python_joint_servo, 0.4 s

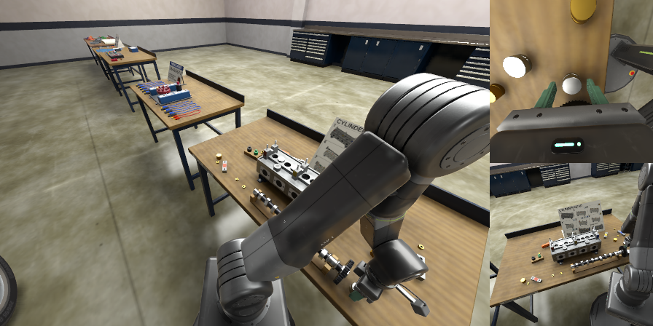R joints 79 40 112 0 28 -117, 66 -371 31, 0 0 -100, -61 79 0, 60. Torso joints 453. Base. Camera -86 -4 703, 75 -1 -66, -2 -100 0
arm.servo_j([1.377, 0.697, 1.949, 0.003, 0.497, -2.041])
arm.gripper.move(0.060)
torso.move(0.453)
base.move(0.000, 0.000, 0.000)

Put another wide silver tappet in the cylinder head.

arm.servo_j([1.375, 0.694, 1.956, 0.001, 0.487, -2.036])
arm.gripper.move(0.027)
